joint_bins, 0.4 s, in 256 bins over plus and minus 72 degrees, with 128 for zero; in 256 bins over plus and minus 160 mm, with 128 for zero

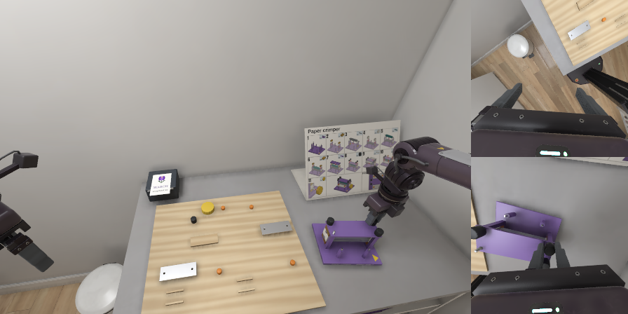R joints 83 82 -105 74 -68 4 82, 394 -594 116, 0 -1 -100, 1 -100 1, 21. L joints 145 46 -140 111 -73 31 98, 454 270 351, -1 0 -100, -71 -70 0, 110. Torso joints 877. Base. Camera 137 -31 738, 73 -25 -64, -32 -95 0

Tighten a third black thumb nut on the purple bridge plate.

126 128 130 128 128 128 214 28 128 128 128 128 128 128 128 255 129 128 128 128
